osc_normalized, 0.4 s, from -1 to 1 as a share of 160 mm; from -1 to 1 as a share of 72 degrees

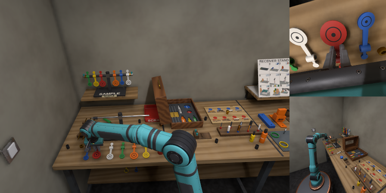R 692 316 32, 18 -10 -98, 49 87 0, 12. Base. Camera -215 454 939, 74 -42 -52, -51 -86 -4

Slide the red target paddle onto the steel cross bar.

[0.207, 0.099, 0.181, -0.081, -0.145, 0.000, 1.00, 0.000, 0.000, 0.000]
